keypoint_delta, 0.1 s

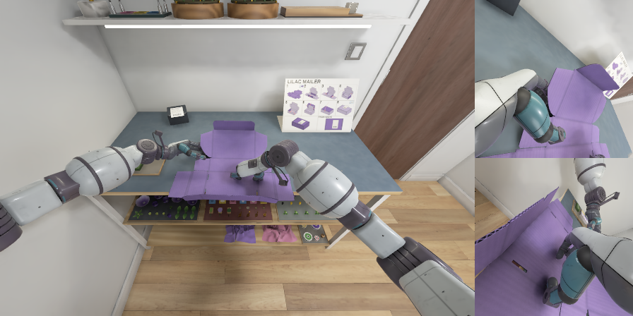R 44 623 492, -1 95 32, -100 -2 3, 30, tips 24 23 133, 24 93 135, 9 54 93. L -163 573 610, 95 29 -15, -3 -37 -93, 71, tips 21 -12 153, 30 -103 155, 6 -104 154. Base. Head 0 45. Camera 1447, 0 70 71, 100 0 0

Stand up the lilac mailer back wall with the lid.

R497519500509499499500501499t502500501i499508505m500500500 L522500480500504497500500508t500501500i500498500m500498500 E499500
